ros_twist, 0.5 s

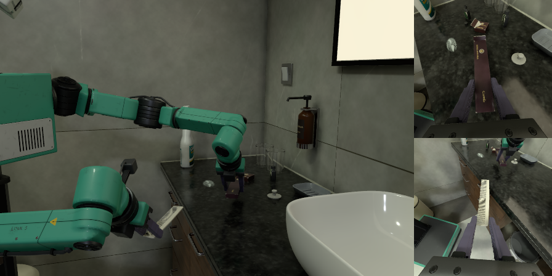R 481 68 845, -16 73 -66, 98 21 0, 28. L 483 484 817, -19 61 -77, 95 30 1, 38. Camera 930 -477 1186, -48 85 -19, 87 49 0

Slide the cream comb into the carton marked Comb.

right_twist: {linear: {x: -0.001, y: 0.000, z: 0.001}, angular: {x: 0.00, y: 0.00, z: 0.00}}
right_gripper: {position: 0.022}
left_twist: {linear: {x: 0.035, y: 0.010, z: 0.021}, angular: {x: 0.00, y: 0.01, z: -1.15}}
left_gripper: {position: 0.034}
